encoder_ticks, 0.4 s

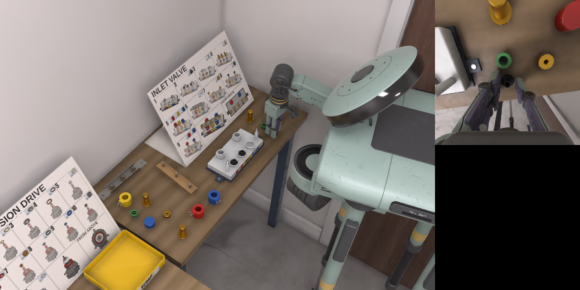R joints 120 82 -75 123 -89 107 -153, 423 -349 786, 0 0 -100, -41 -91 0, 27. Torso joints 550. Base. Camera 175 967 2178, 22 -63 -75, -94 -35 2
3412,2980,1193,3447,1039,3263,304,27,550,0,0,2048

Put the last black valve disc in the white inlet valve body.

3412,2980,1193,3447,1039,3263,304,0,550,0,0,2048
